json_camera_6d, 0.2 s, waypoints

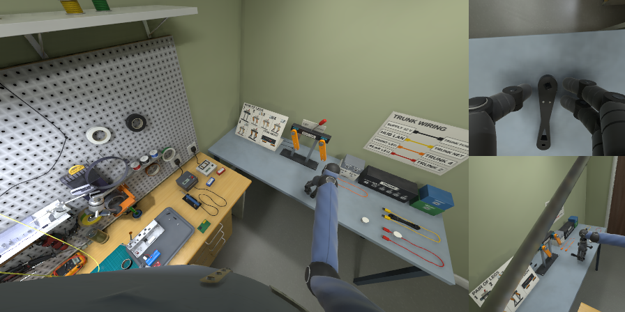R 534 254 1045, 0 68 73, -74 -49 46, 44, tips 0 -34 177, 15 32 178, -15 32 178. Base. Camera 959, 0 -69 -73
{"arm": {"position": [0.534, 0.254, 1.045], "rotation": [-0.676, 0.542, -0.499, -0.737, -0.494, 0.461], "gripper": 0.044, "thumb": [0.000, -0.034, 0.177], "index": [0.015, 0.032, 0.178], "middle": [-0.015, 0.032, 0.178]}, "base": [0.000, 0.000, 0.000]}

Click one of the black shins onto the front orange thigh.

{"arm": {"position": [0.534, 0.256, 1.046], "rotation": [-0.675, 0.543, -0.499, -0.738, -0.495, 0.459], "gripper": 0.042, "thumb": [0.000, -0.031, 0.177], "index": [0.015, 0.030, 0.178], "middle": [-0.015, 0.030, 0.178]}, "base": [0.000, 0.000, 0.000]}
